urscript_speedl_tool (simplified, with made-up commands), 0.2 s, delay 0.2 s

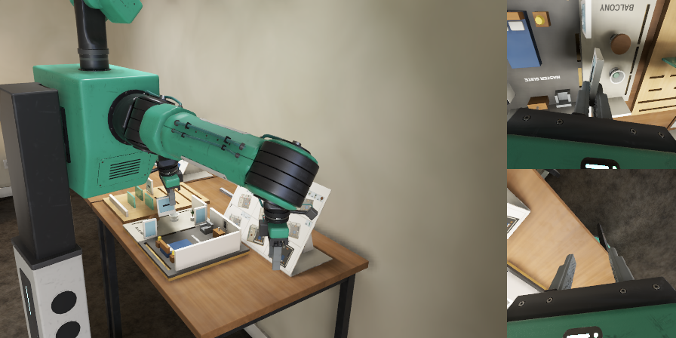R 76 603 987, 0 100 0, 10 0 -99, 52. L -270 612 1373, 3 98 21, -42 -18 89, 7. Base. Camera 757, 1 33 94, 100 -3 0

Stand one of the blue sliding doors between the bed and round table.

right: speedl(in_tool([-0.001, -0.001, -0.001, 0.00, 0.00, 0.00]), a=5)
right: rq_move(135)
left: speedl(in_tool([0.015, -0.028, 0.069, -0.06, 0.03, -0.27]), a=5)
left: rq_move(254)
set_base([0.000, 0.000, 0.00])
